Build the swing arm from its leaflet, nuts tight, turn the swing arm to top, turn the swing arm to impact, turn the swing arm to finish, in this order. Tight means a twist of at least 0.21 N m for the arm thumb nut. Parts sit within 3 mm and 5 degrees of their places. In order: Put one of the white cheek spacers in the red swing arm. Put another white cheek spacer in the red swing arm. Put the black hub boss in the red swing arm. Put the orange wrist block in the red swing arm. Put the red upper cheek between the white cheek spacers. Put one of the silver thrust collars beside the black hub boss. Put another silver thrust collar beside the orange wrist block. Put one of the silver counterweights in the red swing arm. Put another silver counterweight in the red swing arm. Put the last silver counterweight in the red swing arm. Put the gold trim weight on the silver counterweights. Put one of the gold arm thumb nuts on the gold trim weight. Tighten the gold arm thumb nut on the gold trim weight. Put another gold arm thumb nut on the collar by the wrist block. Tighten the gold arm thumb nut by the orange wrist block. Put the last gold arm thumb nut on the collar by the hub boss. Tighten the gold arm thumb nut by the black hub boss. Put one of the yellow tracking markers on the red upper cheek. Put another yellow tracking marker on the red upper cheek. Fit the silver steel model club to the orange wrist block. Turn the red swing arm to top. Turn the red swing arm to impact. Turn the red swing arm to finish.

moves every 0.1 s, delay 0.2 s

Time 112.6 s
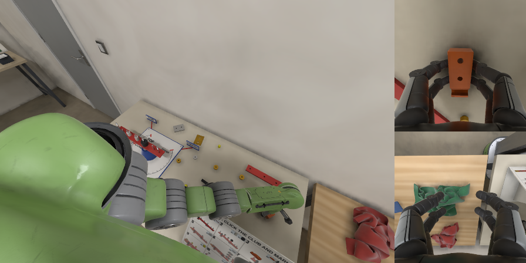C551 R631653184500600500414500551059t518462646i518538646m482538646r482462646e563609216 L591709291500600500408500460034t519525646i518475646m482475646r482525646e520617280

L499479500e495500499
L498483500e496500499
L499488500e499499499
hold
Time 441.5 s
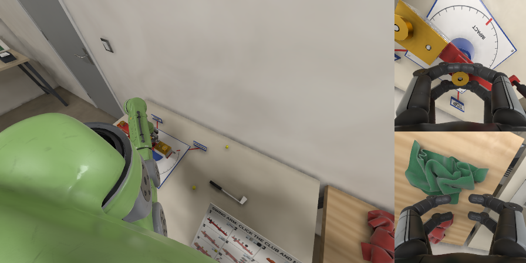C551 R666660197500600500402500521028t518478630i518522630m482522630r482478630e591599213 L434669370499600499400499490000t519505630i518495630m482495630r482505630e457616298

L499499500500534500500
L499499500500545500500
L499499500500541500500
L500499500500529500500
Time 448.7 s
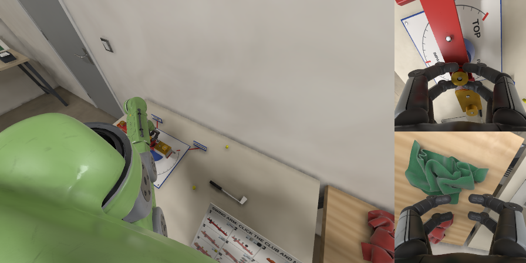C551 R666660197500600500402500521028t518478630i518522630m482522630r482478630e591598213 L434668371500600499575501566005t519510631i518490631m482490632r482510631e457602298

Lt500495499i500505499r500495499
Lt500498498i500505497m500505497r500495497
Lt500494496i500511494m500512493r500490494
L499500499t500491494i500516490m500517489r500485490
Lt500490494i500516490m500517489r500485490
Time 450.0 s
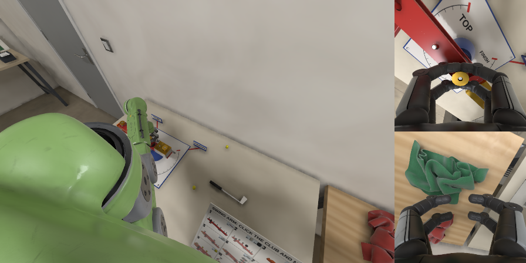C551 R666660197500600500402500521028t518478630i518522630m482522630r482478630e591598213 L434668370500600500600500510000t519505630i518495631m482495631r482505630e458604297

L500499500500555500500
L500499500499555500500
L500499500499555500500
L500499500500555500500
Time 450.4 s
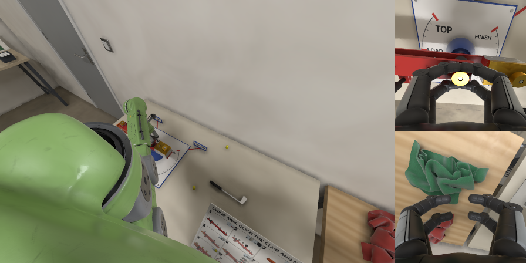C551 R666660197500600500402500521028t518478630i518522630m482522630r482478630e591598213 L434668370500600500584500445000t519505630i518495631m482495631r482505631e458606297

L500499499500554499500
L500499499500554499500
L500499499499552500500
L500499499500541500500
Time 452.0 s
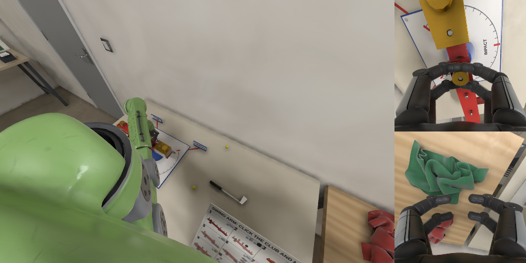C551 R666660197500600500402500521028t518478630i518522630m482522630r482478630e591598213 L434669370500600499426500433000t519505630i518495631m482496631r482505631e457613298

L499498499500546500500
L499498499500553500500
L499499499500554500500
L499498499500554500500
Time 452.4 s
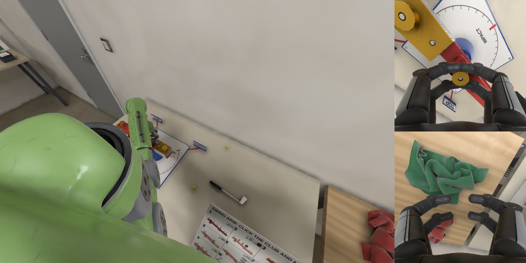C551 R666660197500600500402500521028t518478630i518522630m482522630r482478630e591598212 L434669370500600499402499478000t519505630i518495631m482496631r482505631e457615298

L499498500500553500500
L499498500500541499500
L499498500500527500500
L499498500500519500500
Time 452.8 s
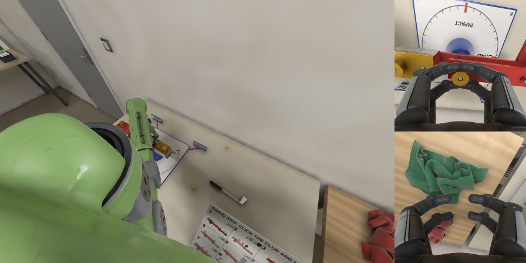C551 R666660197500600500402500521028t518478630i518522630m482522630r482478630e591598213 L434669370499600499414500550000t519505630i518495631m482496631r482505631e457618298

L499498500500518500500
L499498500500518500500
L499498500500520500500
L499498500500532500500
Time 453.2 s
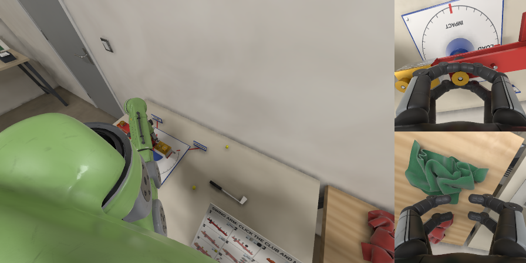C551 R666660197500600500402500521028t518478630i518522630m482522630r482478630e591598213 L434669370499600499434500575000t519505630i518495631m482496631r482505631e457620298

L499498500500543499500
L499498500500539499500
L499498500500527500500
L499498500500520500500
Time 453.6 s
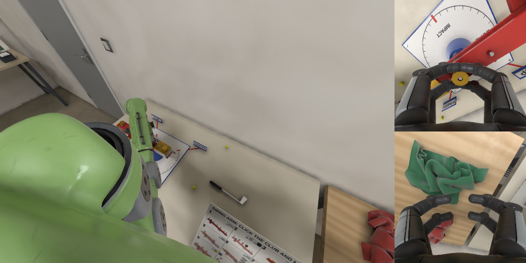C551 R666660197500600500402500521028t518478630i518522630m482522630r482478630e591598213 L434669370500600499473500596000t519505630i518495631m482496631r482505631e457621299

L499498500500518500500
L499498500500518500500
L499498500500517500500
L499498500500511500500
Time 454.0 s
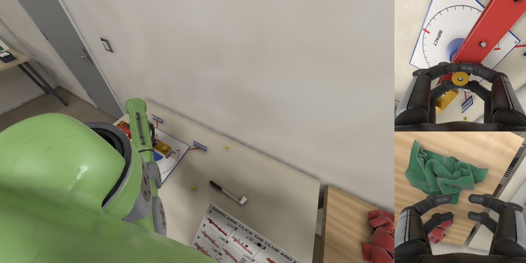C551 R666660197500600500402500521028t518478630i518522630m482522630r482478630e591598213 L434669370499600499506501600000t519505630i518495631m482496631r482505631e457623299

hold
hold
hold
Lt500495495i500510493m500509493r500491493
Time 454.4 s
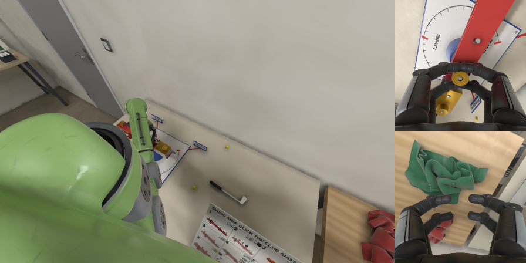C551 R666660197500600500402500521028t518478630i518522630m482522630r482478630e591598213 L434669370499600499516501599000t519505630i518495631m482496631r482505631e457623299

Lt500503499i500499498m500498498r500501498
Lt499509500i500491500m500490500r500509500
Lt499510501i500490500m500489500r500510501
Lt500509501i500491500m500490500r500510501
Lt500503500i500494500m500493500r500505500
Li500499500m500498500r500501500
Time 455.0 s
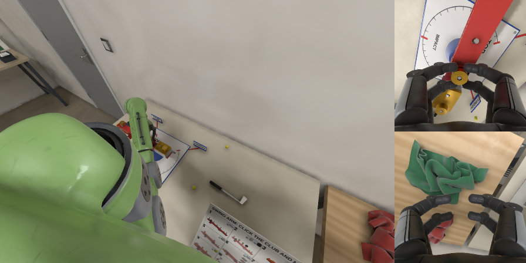C551 R666660197500600500402500521028t518478630i518522630m482522630r482478630e591598213 L434668371499600500516501599012t518514631i518487631m482487631r482513631e457623299

L499501499500499499500t500498500i500501500m500501500
L499500499500492499500m500503500r500499500
L499500499500483500500t500499500m500502500
L500500499500467500500
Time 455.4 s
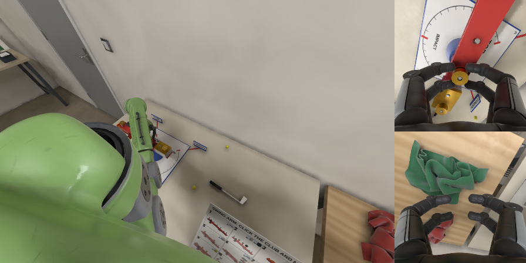C551 R666660197500600500402500521028t518478630i518522630m482522630r482478630e591598213 L434668370500600499514501599015t518515631i518484631m482483631r482516631e457623299

L500500499501454500500
L499499499501447501500
L499499499500446501500
L499500500500446500500
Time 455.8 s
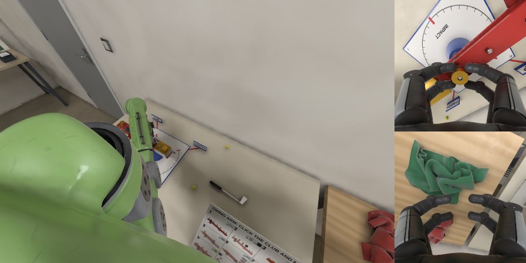C551 R666660197500600500402500521028t518478630i518522630m482522630r482478630e591598213 L434668370499600500464500593014t518515631i518485631m482485631r482515631e457621299

L499500500501446500500
L499500499501446500500
L499499499500445500500
L499499499500445500500
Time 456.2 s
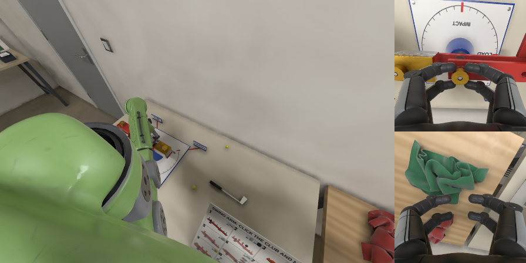C551 R666660197500600500402500521028t518478630i518522630m482522630r482478630e591598213 L434668370499600500409499542014t518515631i518485631m482485631r482515631e457618298

L499499499500446500500
L499500500501446500500
L499500500501446500500e500495499
L499500499500446500500
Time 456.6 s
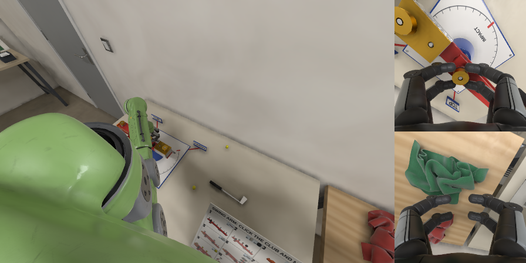C551 R666660197500600500402500521028t518478630i518522630m482522630r482478630e591598213 L434668371499600499410499457014t518515631i518485631m482485631r482515631e457613298

L499499499500445500500
L499499499500445501500
L499499499501446501500
L500500499501446500500
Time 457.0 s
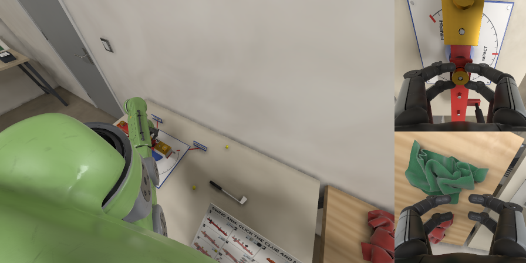C551 R666660197500600500402500521028t518478630i518522630m482522630r482478630e591598213 L434668370499600499458499409014t518515631i518485631m482485631r482515631e457611298

L499500499501446500500
L499500500501445500500
L499499500500445500500
L499499499500446500500
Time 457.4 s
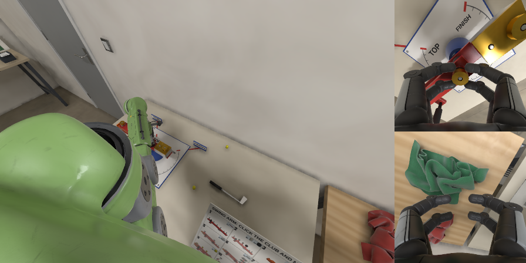C551 R666660197500600500402500521028t518478630i518522630m482522630r482478630e591598213 L434668371499600499542500409014t518515631i518485631m482485631r482515631e458606298

L499499499501446500500
L499500499501446500500
L499500499500446500500
L499500499500446501500
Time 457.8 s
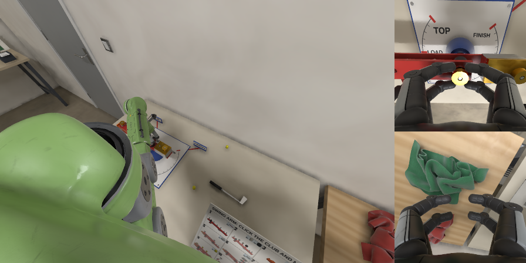C551 R666660197500600500402500521028t518478630i518522630m482522630r482478630e591598213 L434668370500600499593500464014t518515631i518485631m482485631r482515631e457602298

L499500500501445501500
L499499500501445500500
L499499499500449500500
L499499499500467500500
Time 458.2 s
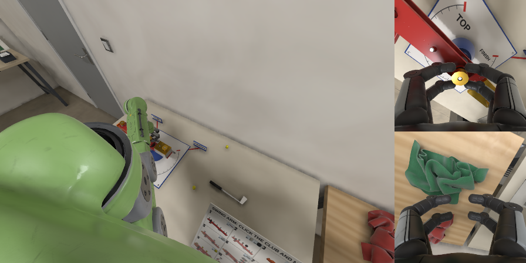C551 R666660197500600500402500521028t518478630i518522630m482522630r482478630e591598213 L434668371500600500592501540014t518515631i518485631m482485631r482515631e457601298

hold
hold
L499500499500500500500
hold
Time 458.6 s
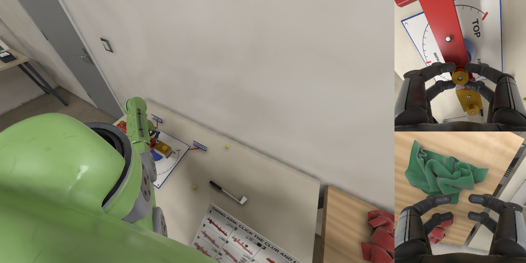C551 R666660197500600500402500521028t518478630i518522630m482522630r482478630e591598213 L434668370500600499576501565014t518515631i518485631m482485631r482515631e457601298

Lt500498500i500503500m500503500r500497500
Lt500496500i500505500m500505500r500495500
Lt500496500i500505500m500505500r500495500
Lt500496500i500505500m500505500r500495500
Lt500496500i500505500m500505500r500495500
Lt500496500i500505500m500505500r500494500
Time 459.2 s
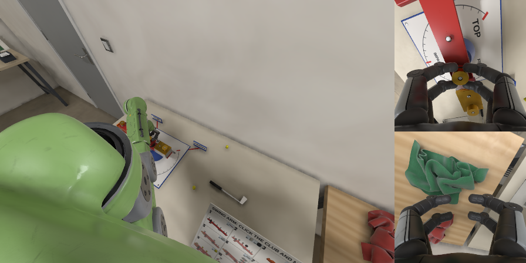C551 R666660197500600500402500521028t518478630i518522630m482522630r482478630e591598213 L434668370500600499576501565006t518511631i518489631m482489631r482511631e457601298

L499500500500501500500t500496500i500506500m500505500r500494500
L499500500500508500500t500495499i500505499r500495499
L499500500500517500500t500497497i500506496m500506496r500494496
L499501500500533499500t500492494i500514491m500514491r500486490
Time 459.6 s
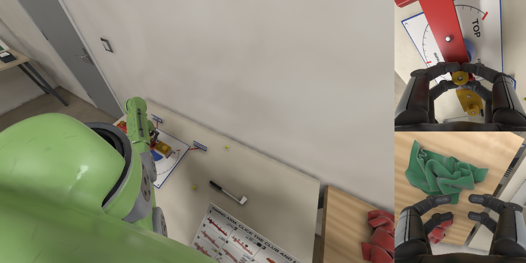C551 R666660197500600500402500521028t518478630i518522630m482522630r482478630e591598213 L434668371499600499577501564000t518508631i518492632m482492632r482508632e457601298

L499500500500546499500t500488491i500521485m500521485r500479485
L499499500500553500500t500488491i500520485m500521485r500479485
L499499500500554500500t500489492i500519486m500520486
L500499500500554500500
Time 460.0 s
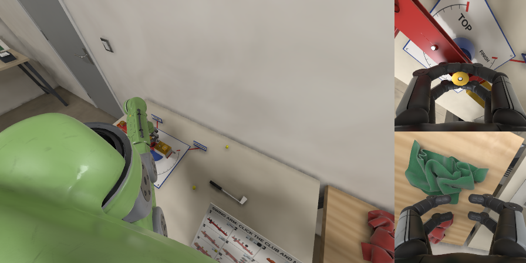C551 R666660197500600500402500521028t518478630i518522630m482522630r482478630e591598213 L434669370500600499598500518000t519505629i518495630m482495630r482505630e458603298

L500499500500554499500
L500499500500555499500t500489492
L499499500500555500500
L500499500500555500500
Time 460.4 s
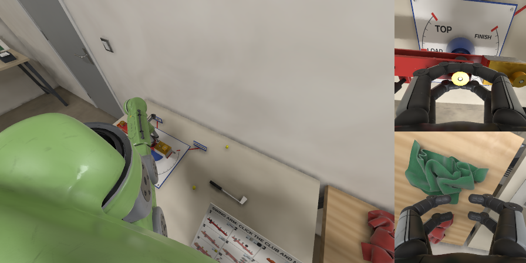C551 R666660197500600500402500521028t518478630i518522630m482522630r482478630e591598213 L434669370500600499577500436000t519505629i518496630m482496630r482505630e458607298

L500499499499555500500
L500499499499554499500
L499499499500554500500
L499499499500554500500
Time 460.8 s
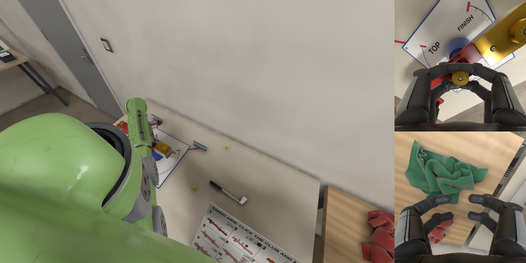C551 R666660197500600500402500521028t518478630i518522630m482522630r482478630e591598213 L434669370499600499510499401000t519505629i518496630m482496630r482505630e458610298

L499499499500555500500
L499499499499555499500
L499499499499552500500
L499499499500540500500
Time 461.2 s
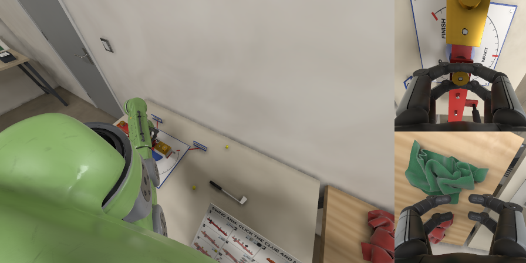C551 R666660197500600500402500521028t518478630i518522630m482522630r482478630e591598213 L434669370499600500446499416000t519505629i518496630m482496630r482505630e457612297

L499499499500527500500
L499499500500520500500t500490493i500517488m500517488r500482488
L499499500499518500500t500492495i500514491m500514491r500485491
L499499500500517500500i500515490m500515490r500484489
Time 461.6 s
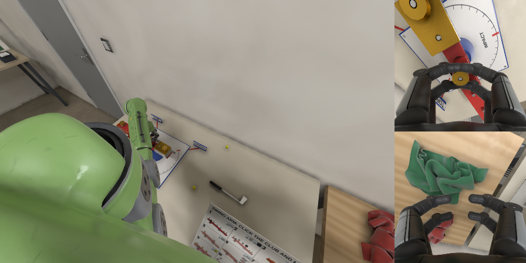C551 R666660197500600500402500521028t518478630i518522630m482522630r482478630e591598213 L434669370499600500411499455000t519505629i518496630m482496630r482505630e457614297

L499499500500517500500i500514491m500514491r500485491
L499499499500518499500t499491494i500515490m500515490r500484489
L499499499499518499500t499492494i500514490m500514490r500485490
L499499500500518500500
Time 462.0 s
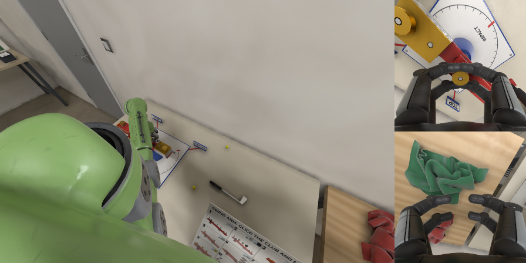C551 R666660197500600500402500521028t518478630i518522630m482522630r482478630e591598213 L434669371499600500402499478000t519504630i518495630m482496630r482505631e457615298

L499499500500518500500
L499499500500518500500t500491494i500516489m500516489r500483489
L499499500500520500500i500515490m500515490r500484490
L499499500500532500500i500516489m500516489r500483489
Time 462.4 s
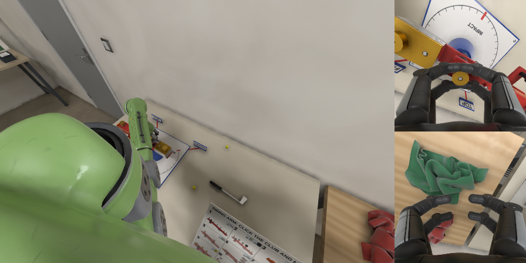C551 R666660197500600500402500521028t518478630i518522630m482522630r482478630e591598213 L434669371500600500400500504000t518504630i518495630m482496630r482505631e457616298

L499499500500545500500t500490492i500518487m500517487r500482487
L499499500499553500500t500489492m500519486r500481486
L499499500499555500500i500519486
L499499500500554499500i500519487m500518487
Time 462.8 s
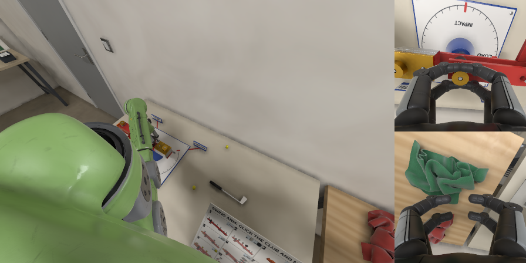C551 R666660197500600500402500521028t518478630i518522630m482522630r482478630e591598213 L434669370499600500415499552000t519504630i518495630m482496630r482505631e457618298

L499499500500552499500t500490493i500518488m500517488r500482488
L499499500500540500500
L499500500500527500500
L499500500500520500500t499491493i500516489m500516489r500484489
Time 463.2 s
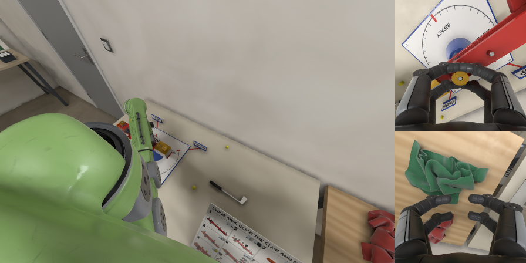C551 R666660197500600500402500521028t518478630i518522630m482522630r482478630e591598213 L434669370500600500473500596000t519504630i518495631m482496630r482505631e457621299

L499500500500518500500
L499500500500518500500
L499500500500516500500t500492494i500515490m500514490r500485490
L499499500500510500500t500491493i500516489m500516489r500484489
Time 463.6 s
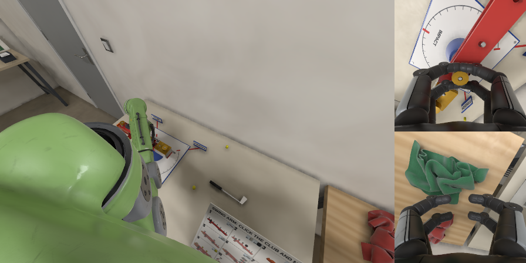C551 R666660197500600500402500521028t518478630i518522630m482522630r482478630e591598213 L434669371499600500506500600000t518504630i518495631m482496630r482505631e457623299

L499499500500504500500
hold
hold
L499500500
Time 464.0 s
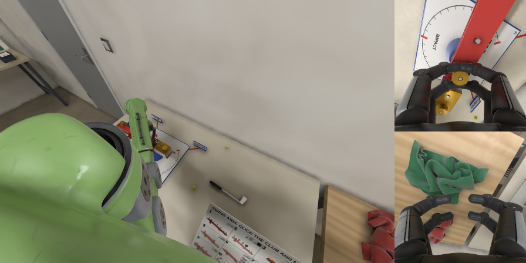C551 R666660197500600500402500521028t518478630i518522630m482522630r482478630e591598213 L434669371499600500515500599000t519504630i518495631m482496630r482505631e457623299

hold
L499500500500500500500
hold
Lt500492494i500515490m500514490r500485490
Lt500498496i500507494m500507494r500493494
Lt500507500i500496499m500495499r500504499
Lt500511502i500490500m500490500r500510500
Lt500511502i500490500m500489501r500510500
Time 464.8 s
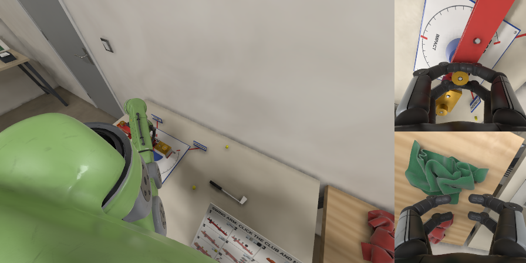C551 R666660197500600500402500521028t518478630i518522630m482522630r482478630e591598213 L434669371499600500515500599000t519505630i518495630m482495630r482505630e457623299

Lt499508501i500491501m500490501r500509501
L499500498t500502499i500494500r500504500
Lt500499499i500499500m500499500r500501500
L499500499500497500500i500501500m500502500r500499500
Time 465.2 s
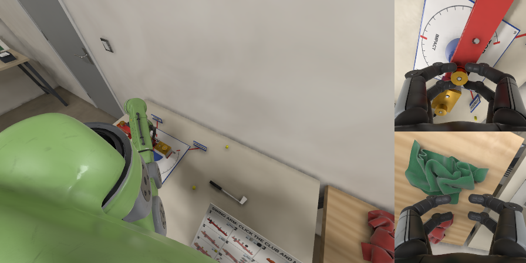C551 R666660197500600500402500521028t518478630i518522630m482522630r482478630e591598213 L434669371499600500515500599015t519516631i518485630m482485631r482515630e457623299

L499500499500490500500i500502500
L500499499500478500500
L500499499500463500500
L499500500500451500500
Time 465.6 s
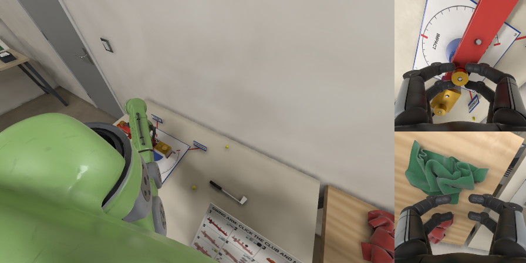C551 R666660197500600500402500521028t518478630i518522630m482522630r482478630e591598213 L434669371499600500509500600015t519515630i518484631m482484631r482516630e457623299

L499500499500446500500
L499500499501445500500
L499499499501446500500
L499500499500446500500
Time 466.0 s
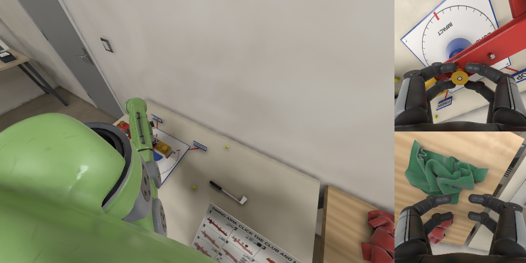C551 R666660197500600500402500521028t518478630i518522630m482522630r482478630e591598213 L434669370499600499441500581014t519515630i518485630m482485631r482515630e457619298

L499500500500446500500
L499500500501446500500
L499499499501445500500
L499499499500445500500
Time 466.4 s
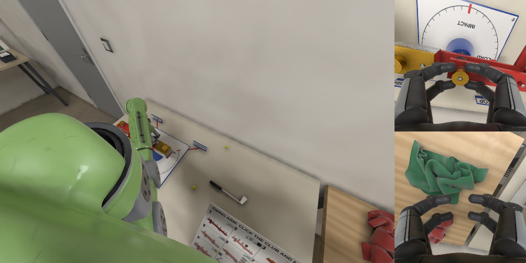C551 R666660197500600500402500521028t518478630i518522630m482522630r482478630e591598213 L434669371499600499401499517014t519515630i518485630m482485631r482515630e457615298

L499500499500445500500
L499500499500446500500
L499500499501446500500e500495499
L499499500501446500500
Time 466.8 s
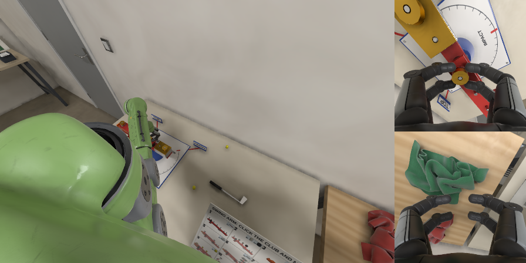C551 R666660197500600500402500521028t518478630i518522630m482522630r482478630e591598213 L434669370499600499418499442014t519515630i518485630m482485631r482515630e457611298

L499500499501446500500
L499500499500445500500
L499500499500445500500
L500499500501446500500
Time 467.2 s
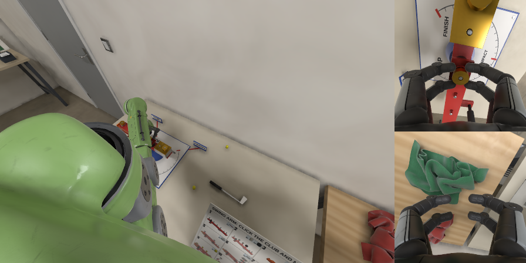C551 R666660197500600500402500521028t518478630i518522630m482522630r482478630e591598213 L434669370499600500481500402014t519515630i518485630m482485631r482515630e458609297

L500499499501446500500
L499499499501445500500
L499500499500445500500
L499500499500446500500
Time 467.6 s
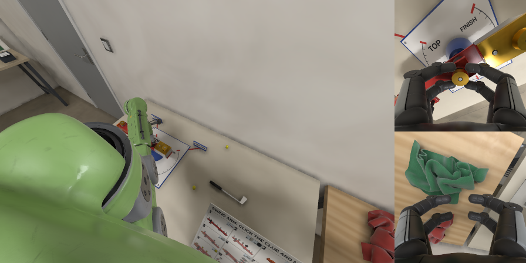C551 R666660197500600500402500521028t518478630i518522630m482522630r482478630e591598213 L434669370499600500556500417014t519515630i518485630m482485631r482515630e458605297

L499499500501446500500
L499500499501445500500
L499500499500445500500
L499500499500446500500
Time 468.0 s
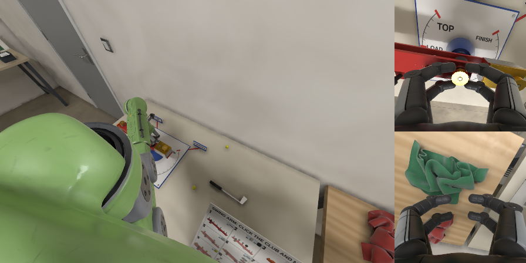C551 R666660197500600500402500521028t518478630i518522630m482522630r482478630e591598213 L434669371499600500598501480014t519515630i518485630m482485631r482515630e458602297

L499499500500446500500
L499499500500453500500
L499499500500473500500
L499500499
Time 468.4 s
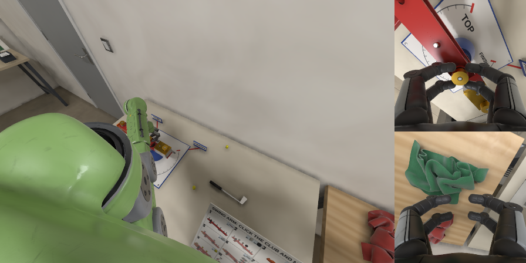C551 R666660197500600500402500521028t518478630i518522630m482522630r482478630e591598213 L434669370500600499589501546014t519515630i518485630m482485631r482515630e457601298

hold
hold
Lt500496500i500504500m500504500r500496500
Li500505500m500505500r500495500
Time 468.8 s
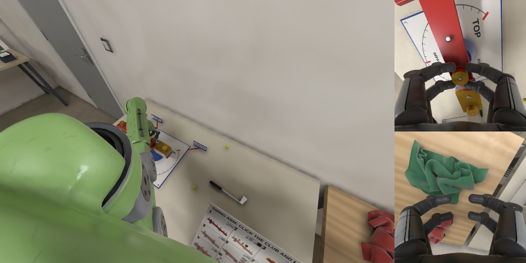C551 R666660197500600500402500521028t518478630i518522630m482522630r482478630e591598213 L434669370500600499576501565014t519515630i518485630m482485631r482515630e457601298

Lt500496500i500505500m500505500r500495500
Lt500497500i500505500m500505500r500495500
Lt500497500i500505500m500505500r500495500
Lt500497500i500505500m500505500r500495500
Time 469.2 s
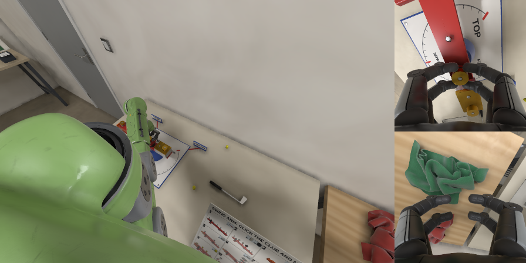C551 R666660197500600500402500521028t518478630i518522630m482522630r482478630e591598213 L434669370500600499576501565005t519511630i518490631m482490631r482511631e457601298

L499500500500502500500t500496500i500505499m500505499r500494499
L499500500500510500500t500496500i500505499r500495499
L499500500500522500500t500499499i500503498m500503498r500497498
L499500500500537500500t500495496i500511493m500511493r500489493
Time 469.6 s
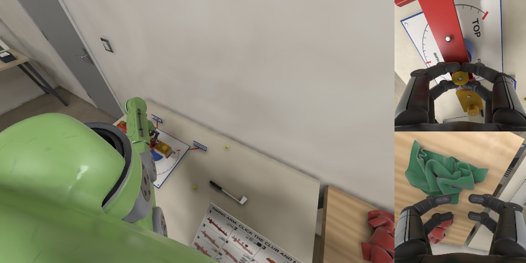C551 R666660197500600500402500521028t518478630i518522630m482522630r482478630e591598213 L434669371500600499579501561000t519507631i518492632m482492632r482508632e457601298

L499500500500548500500t500490492i500518487m500518487r500482487
L499499500500553499500t500487491i500521485m500521485r500478484
L499498500500555499500t500489493r500480486
L500498500500555500500
